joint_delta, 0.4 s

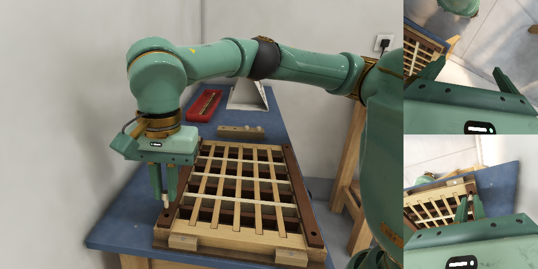R joints 118 0 -101 46 -109 111 -62, 646 -34 87, 0 0 -100, 94 -34 0, 15. L joints 130 52 -71 127 -107 140 -150, 356 207 221, 0 0 -100, 0 100 0, 110. Torso joints 194. Base. Camera 644 323 361, -16 -89 -42, -98 17 0

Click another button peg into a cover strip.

R496503501505498493506485 L499501500500500500500500 B500500500
